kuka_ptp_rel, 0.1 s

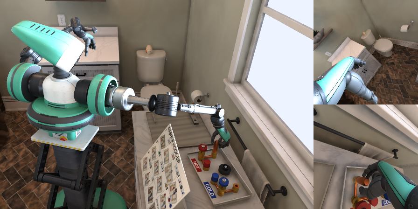R joints 58 106 -88 68 94 -54 57, 198 -777 921, -1 31 -95, -1 -95 -31, 31, tips 16 23 124, 24 68 125, 7 70 126, -10 42 60, -22 40 53. L joints 93 32 -56 105 62 -108 59, 490 83 1237, 0 0 -100, -100 0 0, 96, tips 15 12 123, 21 -106 124, 4 -106 125, -13 -107 122, -28 -104 102. Torso joints 313. Base. Camera -918 -646 1884, 81 16 -56, 22 -97 4

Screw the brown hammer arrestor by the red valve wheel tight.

R: PTP_REL {A1 4.24, A2 0.06, A3 -2.91, A4 -1.23, A5 3.51, A6 1.21, A7 -14.92}
R: GRIP(31.0)
L: PTP_REL {A1 -0.06, A2 0.04, A3 -0.02, A4 0.07, A5 -0.02, A6 0.03, A7 0.03}
